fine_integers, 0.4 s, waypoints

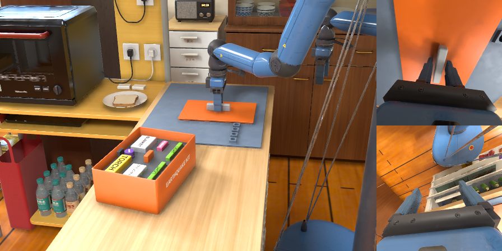R 145 -218 121, 0 0 -100, 0 100 0, 94. L 485 9 34, -1 0 -100, -24 97 0, 32. Base. Camera -122 1528 707, 40 -82 -42, -90 -42 -3
14531,-21756,12083,-1,31411,-68,9400,48466,924,3447,3774,-31133,-2,3203,0,0,0

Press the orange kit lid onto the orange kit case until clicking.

14514,-21750,12085,-1,31412,-73,9400,48433,923,3464,3941,-31134,8,903,-12,35,0
